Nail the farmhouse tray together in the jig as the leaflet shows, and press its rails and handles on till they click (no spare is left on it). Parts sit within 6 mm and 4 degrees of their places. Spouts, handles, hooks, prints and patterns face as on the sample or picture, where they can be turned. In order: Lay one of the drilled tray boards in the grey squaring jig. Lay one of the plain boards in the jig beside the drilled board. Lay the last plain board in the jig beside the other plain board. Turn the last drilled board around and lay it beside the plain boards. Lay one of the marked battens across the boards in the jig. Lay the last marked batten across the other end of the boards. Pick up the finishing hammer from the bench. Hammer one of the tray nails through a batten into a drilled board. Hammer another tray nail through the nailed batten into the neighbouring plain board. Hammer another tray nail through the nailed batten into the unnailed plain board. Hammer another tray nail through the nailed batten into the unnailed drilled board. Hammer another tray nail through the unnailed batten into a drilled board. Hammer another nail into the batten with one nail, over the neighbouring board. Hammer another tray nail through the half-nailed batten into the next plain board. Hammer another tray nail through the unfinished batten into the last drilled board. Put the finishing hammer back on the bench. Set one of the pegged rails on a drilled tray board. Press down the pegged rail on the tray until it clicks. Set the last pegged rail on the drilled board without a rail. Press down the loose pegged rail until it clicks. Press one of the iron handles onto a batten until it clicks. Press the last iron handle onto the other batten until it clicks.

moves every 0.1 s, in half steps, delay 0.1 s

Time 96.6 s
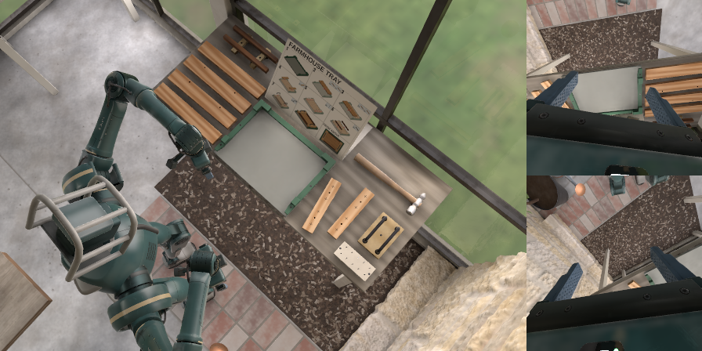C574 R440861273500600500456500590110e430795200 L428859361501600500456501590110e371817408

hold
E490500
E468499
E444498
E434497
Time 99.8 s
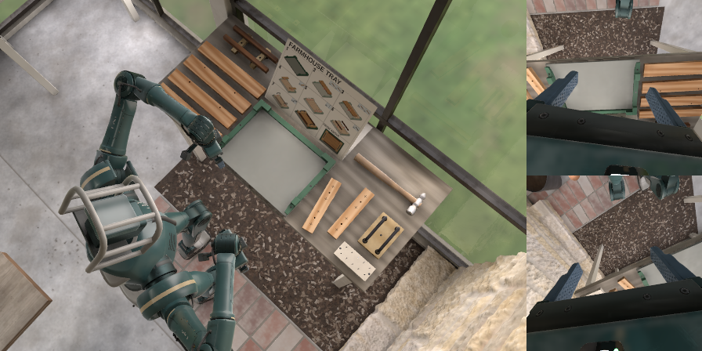C574 R456873290500600500447499585110e454806216 L435870376501600500447501585110e374828416

B562499554
B558499551
B552499546
B544499539
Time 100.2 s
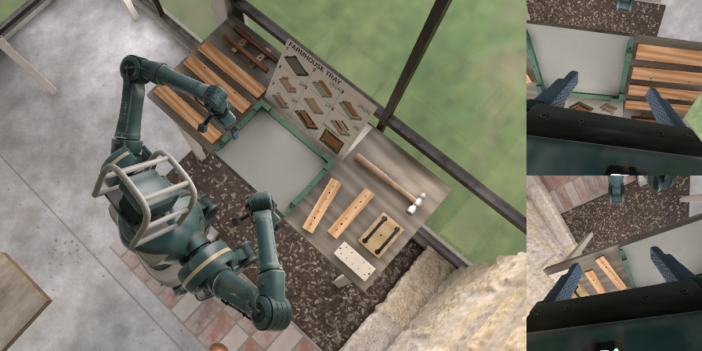C574 R479873319499600500434500575110e489806245 L444871400501600500434501575110e376828430

B534499530
B521499519
B508499507
hold
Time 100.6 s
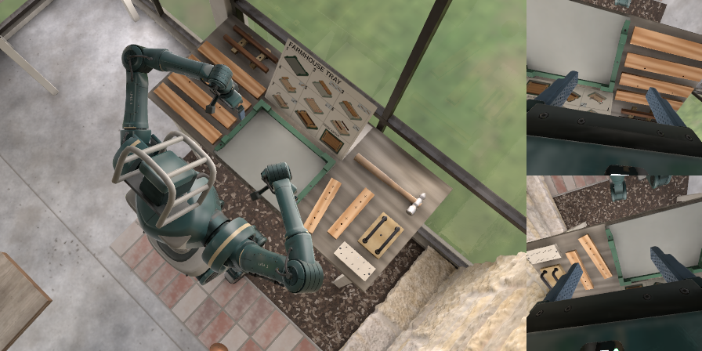C574 R489873337499600500427500569110e506806265 L447871415501600500427501568110e377828438

hold
hold
hold
hold
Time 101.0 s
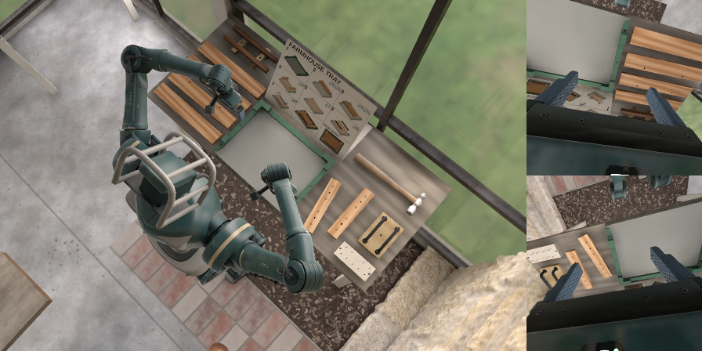C574 R489873337500600500427500569110e506806264 L446870414501600500427501568110e377828438

hold
hold
hold
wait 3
R507498499501506499500
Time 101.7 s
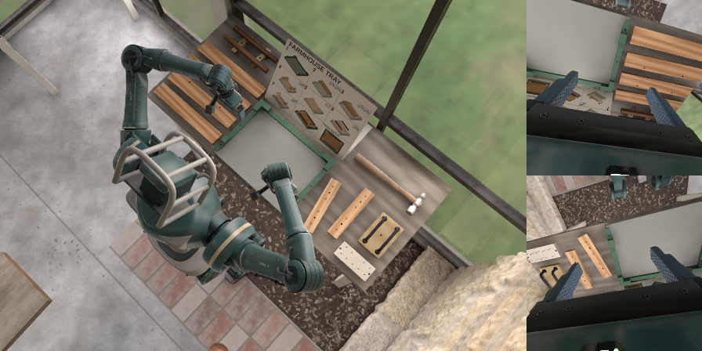C574 R489873337500600500427500569110e506806264 L447871414501600500427501568110e377828438

R517496498503516497500
R530492494506526497500
R541490491506534497500
R553488486509544497500e502524465
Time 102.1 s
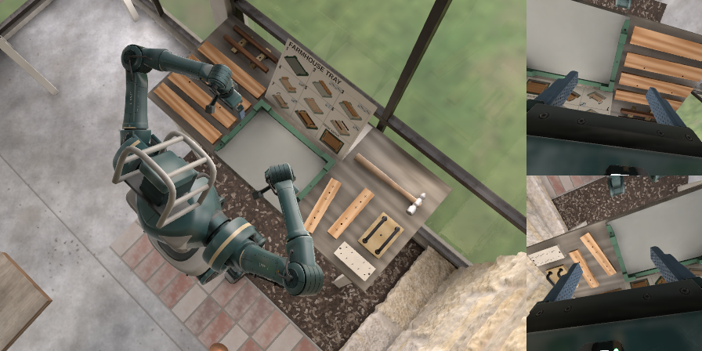C574 R493872336501600503435499576110e506807262 L447871415501600500427501568110e377828438

R563488482510554496500e506532456
R570488475511564498500e504538452
R574492468513570499500e503544451
R579498464514576500500e501550449
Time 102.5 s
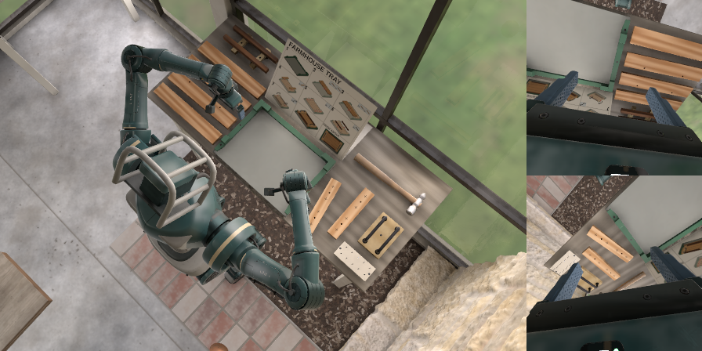C574 R506869332505599509470493595110e507814252 L447871415501600500427501568110e377828438

R580504460514582503500e504558452
R581512454514586509500
R576524453514588512500
R571536455512590513500e509578466
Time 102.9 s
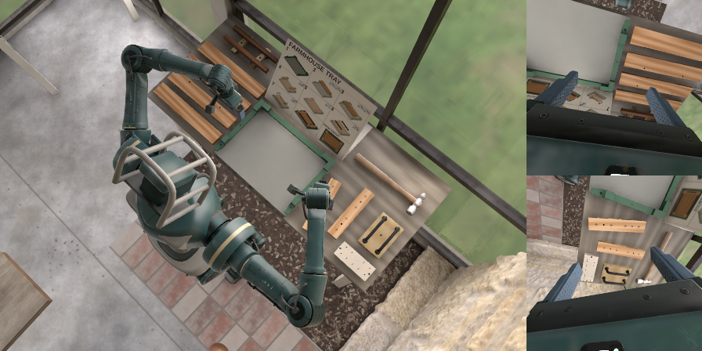C574 R524869324508598516531482593110e508827242 L447871415501600500427501568110e377828438

R566544459509590516500e515584478
R559554466507588519500e517584489
R549564476504584519500e518582499
R540568487501580518500e522580509
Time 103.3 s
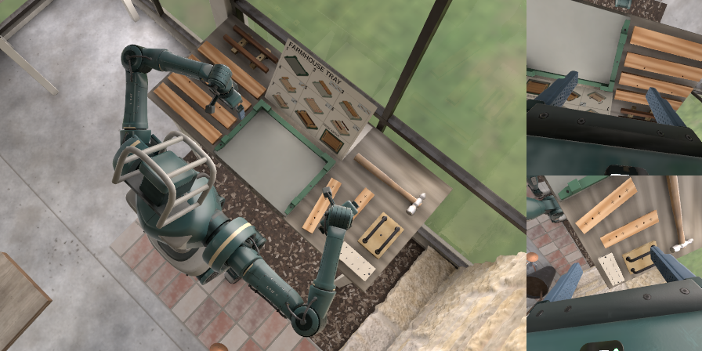C574 R538879315507598519584484551110e511845237 L447871414501600500427501568110e377828438

R534568498498576518500e523580519
R527568508497570517500e523574528
R516566517492566515500e524568537
R511558526491560511500e524558543
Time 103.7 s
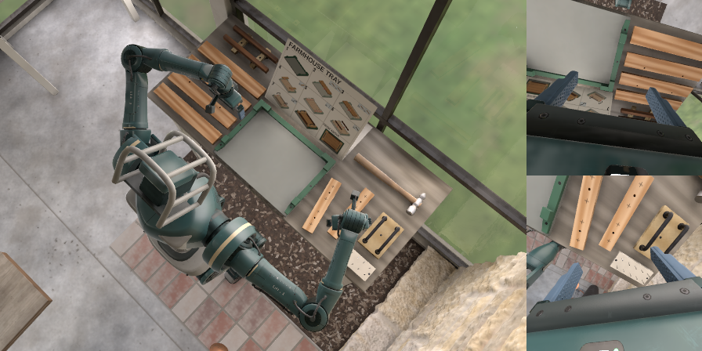C574 R546893314502599516600498496110e516862241 L447871414501600500427501568110e377828438

R508552531491554508500e523548547
R506546533490548507500e521542549
R502538534490540504500e518532546
R500530533490534501500e516526543
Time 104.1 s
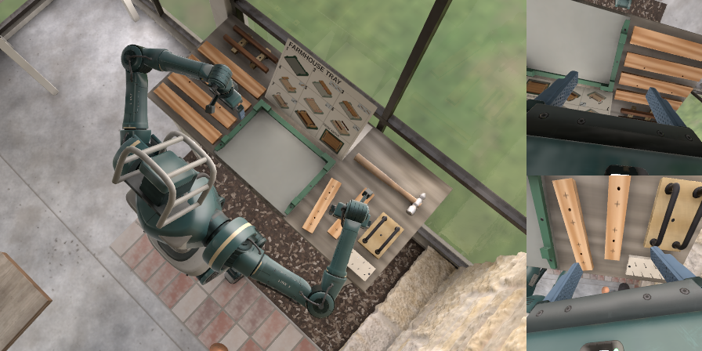C574 R548905321499600508590505456110e521874251 L447871414501600500427501568110e377828438

R501524530492530500500e513520537
R499518525493524498500e510514531
R498512521494518497500
R500508514496512498500
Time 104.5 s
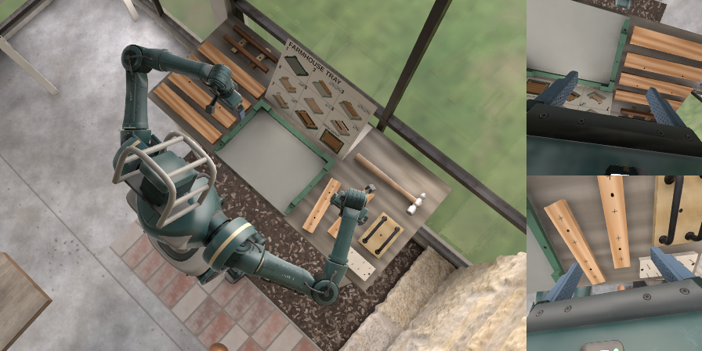C574 R548911327499600502577502436110e524878259 L447871415501600500427501568110e377828438

R498504507499506499500
R500502503500502500500
R500500500
hold
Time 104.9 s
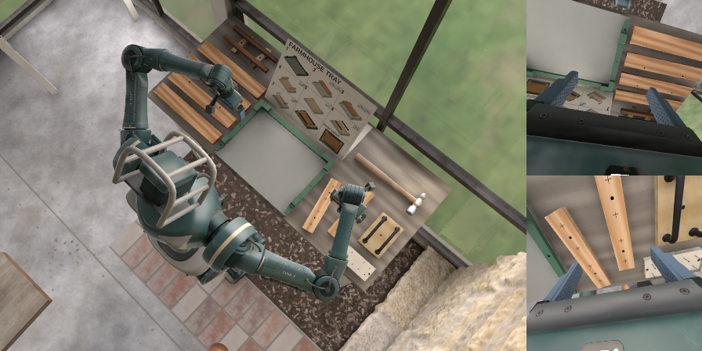C574 R548912329500600500573500432110e524880262 L447871414501600500427501568110e377828438

hold
hold
L499502501500498500460
L491514511500488500460
L480528522500476500460
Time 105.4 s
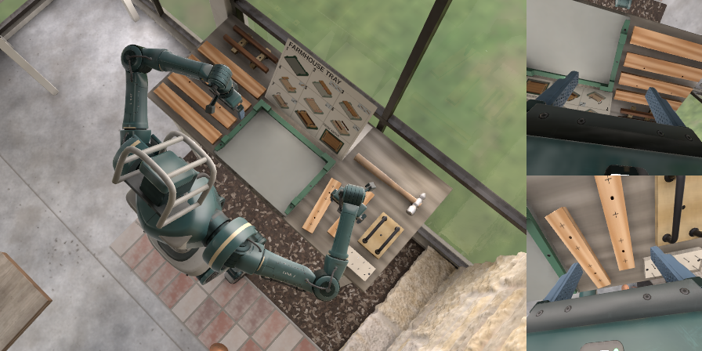C574 R548912329500600500573500432110e524880262 L446871415501600500426501567104e377828438

L472538529500468500467
L469544534500464500500
L468546536500464500500
L468546536500462500500
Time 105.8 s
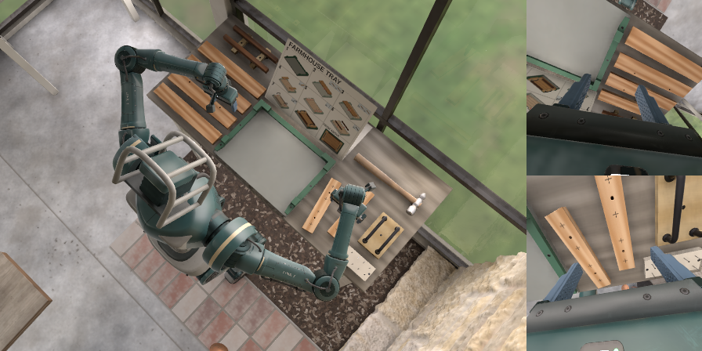C574 R548912329500600500573500432110e524880262 L440880421501600500412501547068e370833440

L468544536500462500500
L468546536500462500500
L468546536500462500500
L468544536500462500500e462518497
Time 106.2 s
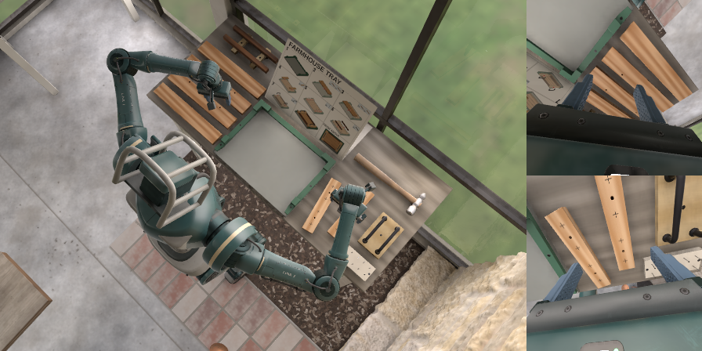C574 R548912329500600500573500432110e524880262 L433890429501600500402501520066e360839441

L468544536500462500500
L469544534500462500500
L468546536500462500500
L468546536500462500500
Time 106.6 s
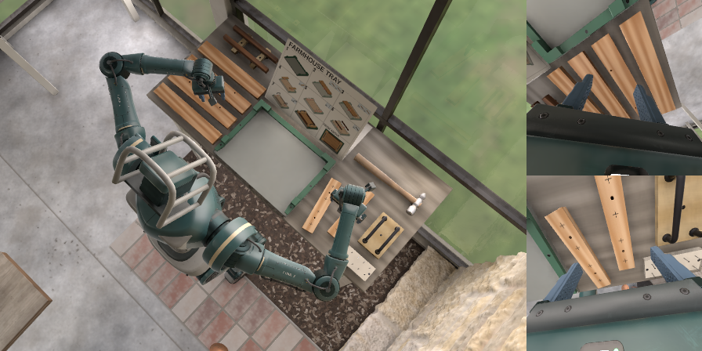C574 R548912329500600500573500432110e524880262 L426900437501600500400501490066e352844441

L468544536500462500500
L469546534500462500500
L469546537500462500500
L469544537500462500500
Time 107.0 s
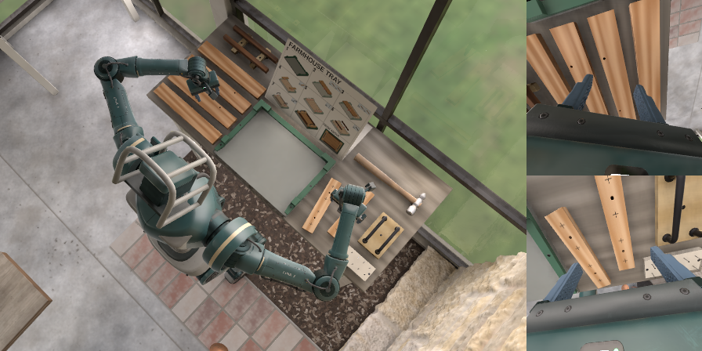C574 R548912329500600500573500432110e524880262 L420909444501600500406501465066e345849439

L468544536500462500500
L468546536500462500500
L469550534500462500500
L471554533500464500500
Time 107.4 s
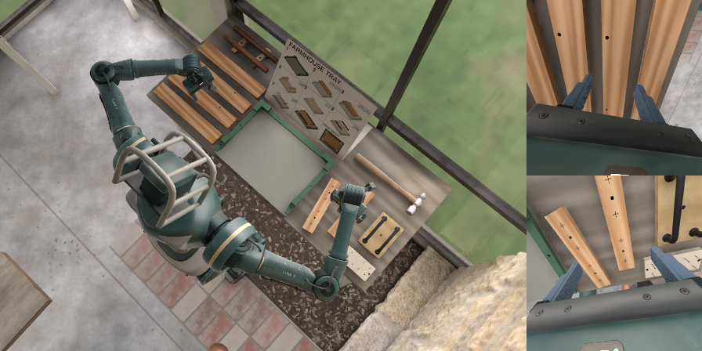C574 R548912329500600500573500432110e524880262 L412920453501600500422501437066e340853438

L480560522500476500500e496510498
L490560512500488500500e506508503
L498536504e506506503
L500512500e504504502
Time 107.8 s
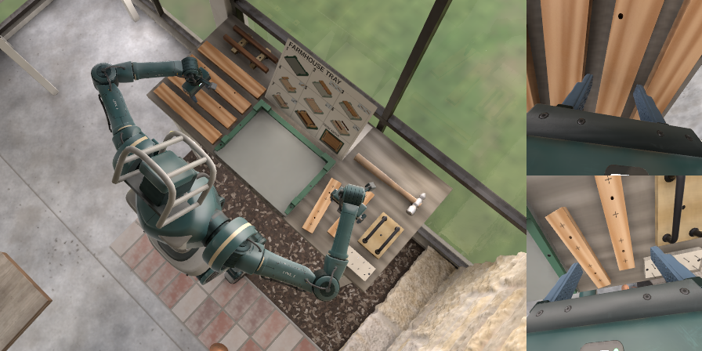C574 R548912329500600500573500432110e524880262 L408932457501600499433500426066e339856437

Le500498500
hold
hold
hold
L496514493501500501500
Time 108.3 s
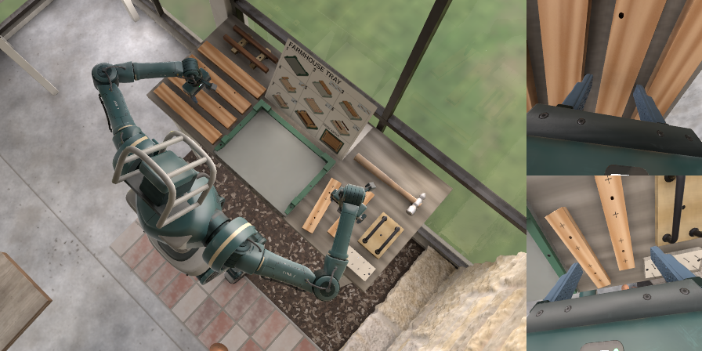C574 R548912329500600500573500432110e524880262 L408933457501600500433500425066e339856437

L493530490
L496538493
L497534497
L500520500
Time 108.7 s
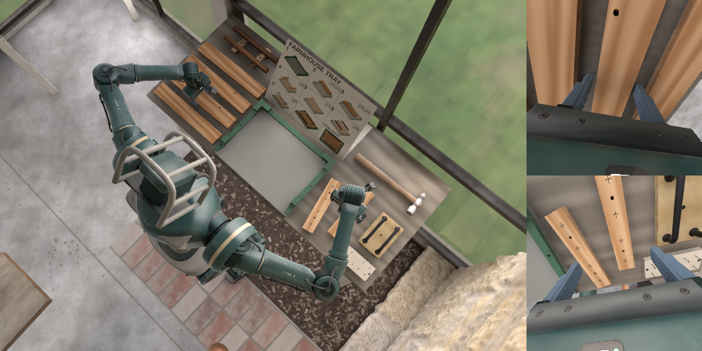C574 R548912329500600500573500432110e524880262 L407939455500600500433500425066e339857438

hold
hold
L500500500500500500460
L500500500500500500460
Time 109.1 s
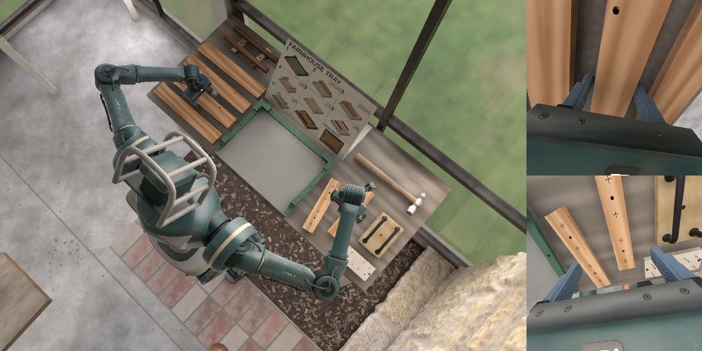C574 R548912329500600500573500432110e524880262 L407941455500600500433500425066e340858438

L500500500500500500460
L500500500500500500490
L500500500500500500490
L500500500500500500490
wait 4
L500468500
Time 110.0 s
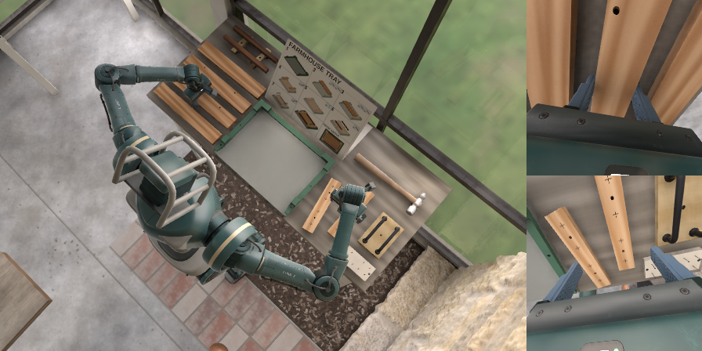C574 R548912329500600500573500432110e524880262 L407941455500600500433500425056e340858438

L501436499
L513418493
L527422482
L556452466501502501500e543478517
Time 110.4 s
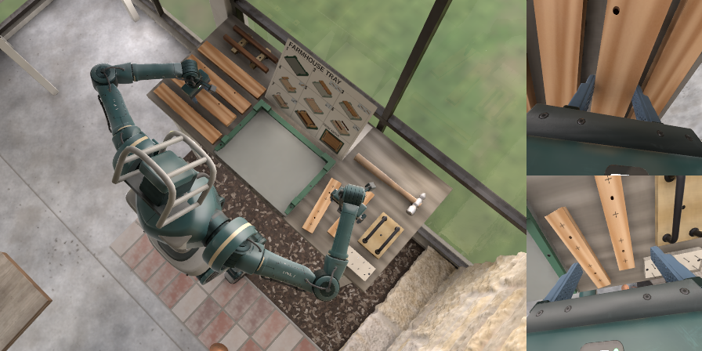C574 R548912329500600500573500432110e524880262 L407932455500600500433501425056e338856437

L578486454e571480526
L588502447e586488527
L589504446500500500500e590492522
L588504447e590492517
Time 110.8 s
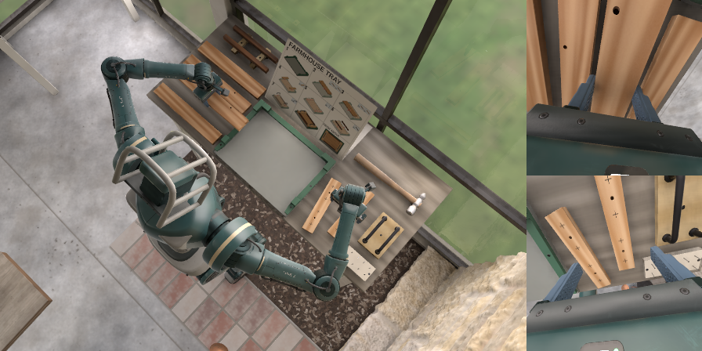C574 R548912329500600500573500432110e524880262 L423924446500600501433500426056e351852442

L588504447e595492510
L589502446500502500500
L589500446
L588502447
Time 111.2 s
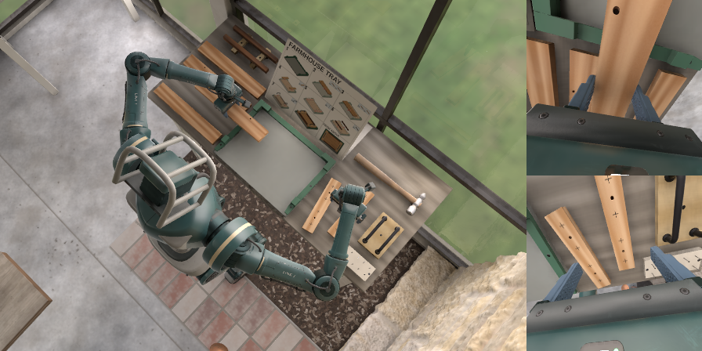C574 R548912329500600500573500432110e524880262 L443925434499600501433500426056e373850444

L588504447501500501500
L588502447
L588502447
L588502447e592502463
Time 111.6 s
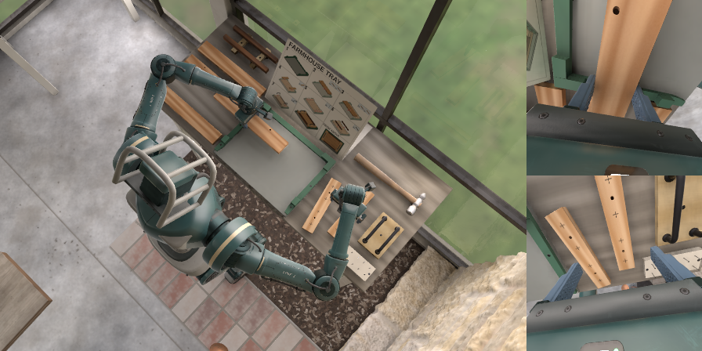C574 R548912329500600500573500432110e524880262 L463926423498600501433500426056e395852440

L588502447501502499500
L588502447
L586502449
L573502458
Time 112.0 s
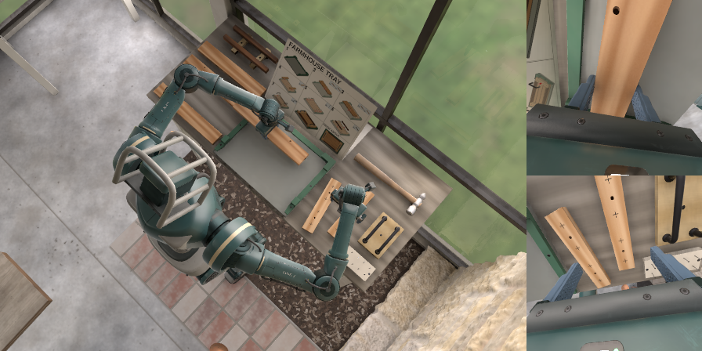C574 R548912329500600500573500432110e524880262 L482926411498600502432500427056e415853431

L555500468
L530500482
hold
hold
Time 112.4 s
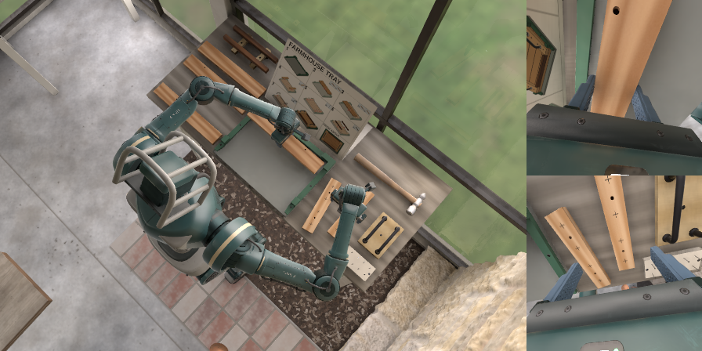C574 R548912329500600500573500432110e524880262 L495927404498600502432500427056e426856422

hold
L500498500501500501500
hold
hold
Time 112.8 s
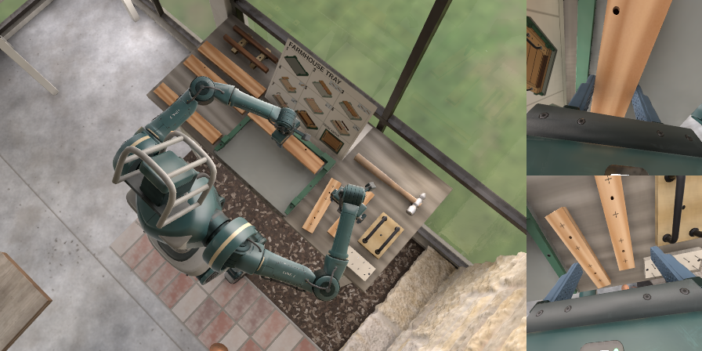C574 R548912329500600500573500432110e524880262 L495927404498600502432500427056e426856422

hold
L501510501
L504520502
L504520499
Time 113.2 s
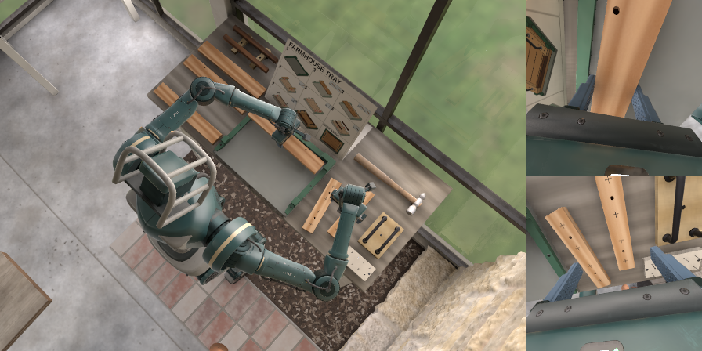C574 R548912329500600500573500432110e524880262 L495927404498600503432500427056e426856422

L503516497
L503514497499500499500
L501514499497500497500
L500518500497500497500
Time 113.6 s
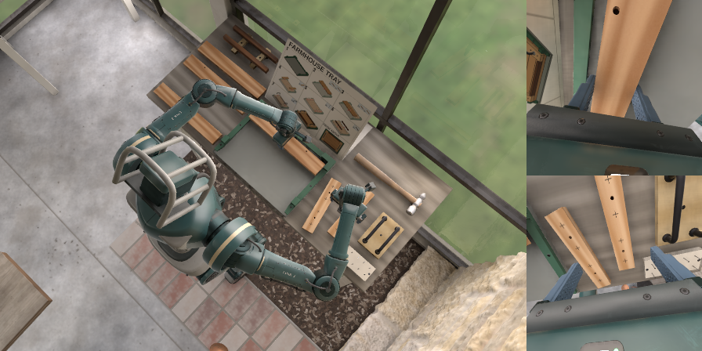C574 R548912329500600500573500432110e524880262 L496932404498600502432500427056e427859421

L500522500
L500524500499500499500
L500522500497500497500
L500514500
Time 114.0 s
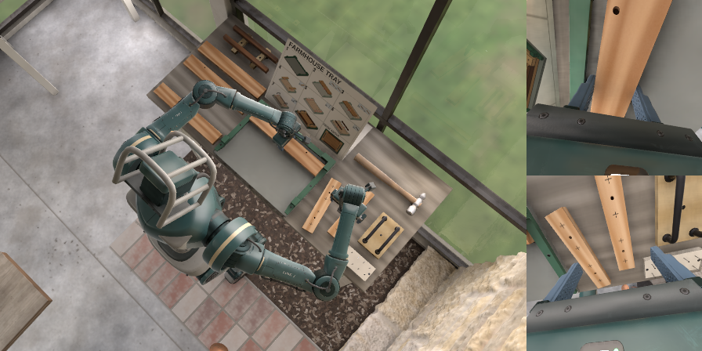C574 R548912329500600500573500432110e524880262 L496936404499600501432500427056e426861421

hold
hold
L500500500500500500510
L500500500500500500508
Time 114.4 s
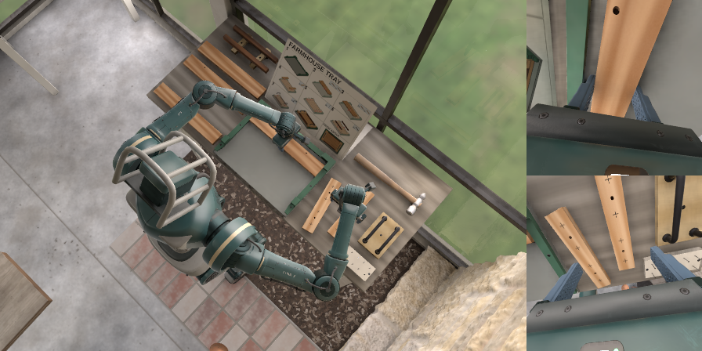C574 R548912329500600500573500432110e524880262 L496938404501600500432500427056e426862422

hold
hold
L499498501504500496500
L499492501510500490500
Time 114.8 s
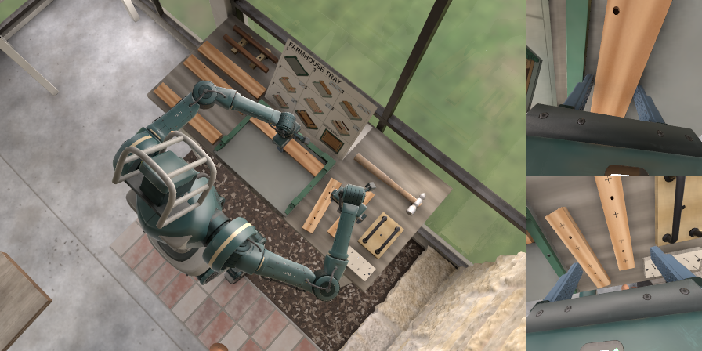C574 R548912329500600500573500432110e524880262 L496938404501600500432501427064e426862422

L497486500515500486500
L497482500517500484500
L504486504515500486500
L512494513507500493500
